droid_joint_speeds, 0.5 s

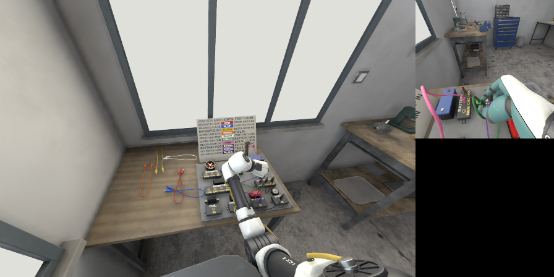R joints 17 5 85 -44 -91 126, 481 -404 148, 52 -31 -80, -50 -87 1, 0, tips 15 37 124, 17 59 125, 7 45 63, -10 43 56, -22 42 51. Torso joints 443. Base. Camera 65 -9 740, 76 -20 -62, -25 -97 1

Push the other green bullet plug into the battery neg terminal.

[0.31, 0.00, -0.76, -0.13, 0.10, 0.66, 1.00, 0.000, 0.000, 0.000, 0.000, 0.000, 0.000, 0.000, 0.000, 0.000, 0.000, 0.000, 0.000, 0.000, 0.000, 0.000, 0.000, 0.000, 0.000, 0.000]
